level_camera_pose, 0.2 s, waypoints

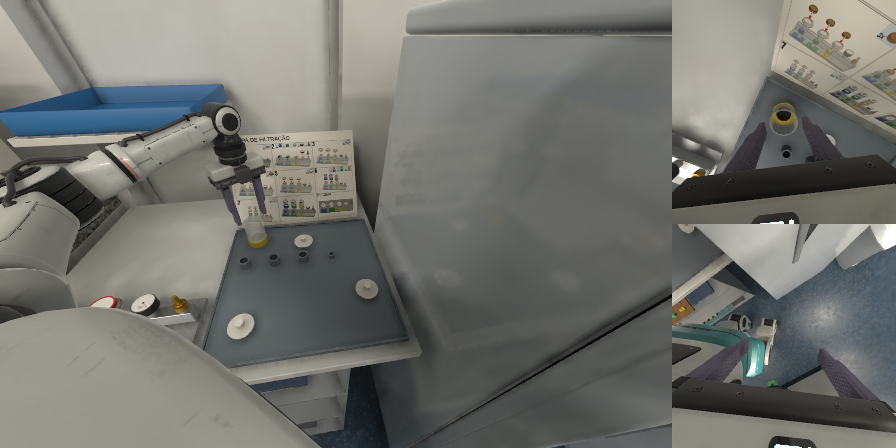R 255 194 -135, 0 100 0, 85 0 -52, 128. L -247 397 514, 0 100 0, 72 0 69, 66. Base. Head 31 40. Camera 1373, 0 64 77, 100 0 0
R564548216500600500585500448128 L438599379500600500572500569066 B500500500 E500500

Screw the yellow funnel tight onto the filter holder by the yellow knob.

L438601378500600500572500569066
